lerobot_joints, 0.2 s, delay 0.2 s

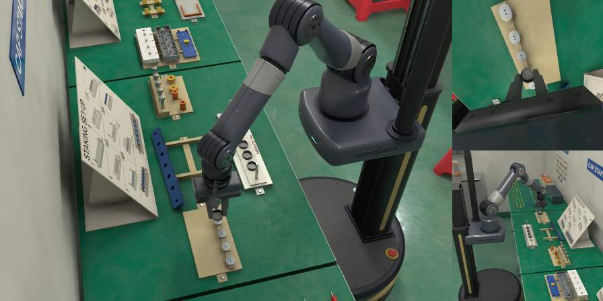R joints -31 54 73 0 52 -58, 513 274 869, 1 1 -100, 100 -2 1, 25. Torso joints 526. Base. Camera 698 1082 1925, -18 -68 -71, -97 25 0
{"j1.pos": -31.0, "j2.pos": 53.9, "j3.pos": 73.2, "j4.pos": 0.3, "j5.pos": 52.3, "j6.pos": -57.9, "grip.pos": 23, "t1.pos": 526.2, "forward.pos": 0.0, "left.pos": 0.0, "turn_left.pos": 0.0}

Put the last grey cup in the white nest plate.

{"j1.pos": -23.8, "j2.pos": 46.0, "j3.pos": 90.2, "j4.pos": -0.3, "j5.pos": 43.4, "j6.pos": -65.2, "grip.pos": 0, "t1.pos": 526.2, "forward.pos": 0.0, "left.pos": 0.0, "turn_left.pos": 0.0}
